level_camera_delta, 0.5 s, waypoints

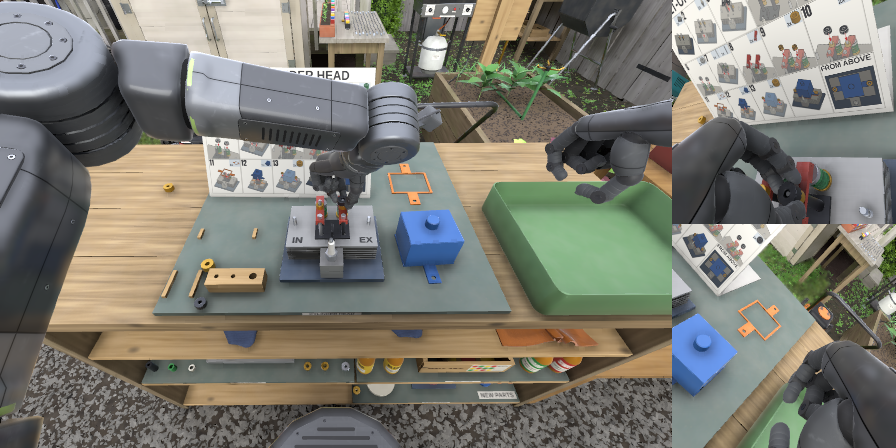R 323 248 298, 1 100 0, -26 0 97, 9, tips 17 29 107, 18 64 108, 6 44 74, -10 40 66, -21 39 59. L 13 351 392, 0 100 0, 57 0 -82, 13, tips 16 -32 124, 24 -59 125, 5 -60 125, -10 -40 62, -21 -40 56. Base. Head 0 45. Camera 495, 0 73 68, 100 0 0

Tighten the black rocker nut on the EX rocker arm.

R499500501500500500499t500500500i500500500m500500500r500500500l500500500 L499500500499623500487t500474489i497514495m500512495r500499494l500499496 B500500500
